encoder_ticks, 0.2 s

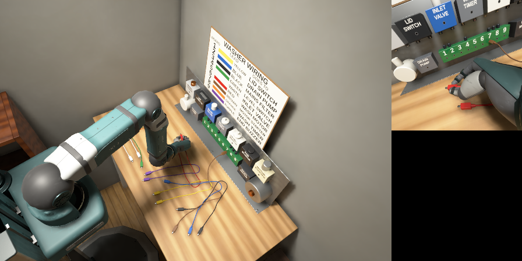R joints -9 82 99 -63 73, 626 129 50, 52 67 -54, 75 -65 -8, 0, tips 14 36 124, 18 57 126, 7 45 63. Torso joints 860. Base. Camera 110 -425 1134, 44 40 -80, 73 -68 7
1943,2980,3177,1335,2877,0,14,36,124,18,57,126,7,45,63,860,0,0,2048

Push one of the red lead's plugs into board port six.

1899,2898,3241,1379,2945,0,18,61,114,20,33,114,7,44,63,860,0,0,2048
